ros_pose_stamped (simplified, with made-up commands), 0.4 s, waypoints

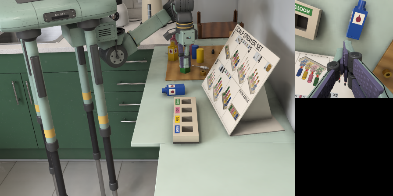R 419 -346 1041, 0 0 -100, 16 99 0, 0. Base. Camera -245 -1577 1585, 33 83 -44, 91 -40 -7
pose: {position: {x: 0.4194, y: -0.3462, z: 1.0414}, orientation: {x: 0.079, y: 0.997, z: 0.000, w: 0.001}}
gripper: {position: 0.0000}
base: {forward: 0.0000, left: 0.0000, turn_left: 0.000}

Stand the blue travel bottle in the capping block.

pose: {position: {x: 0.3963, y: -0.3263, z: 1.0227}, orientation: {x: 0.125, y: 0.991, z: -0.015, w: 0.051}}
gripper: {position: 0.0400}
base: {forward: 0.0001, left: 0.0002, turn_left: 0.000}
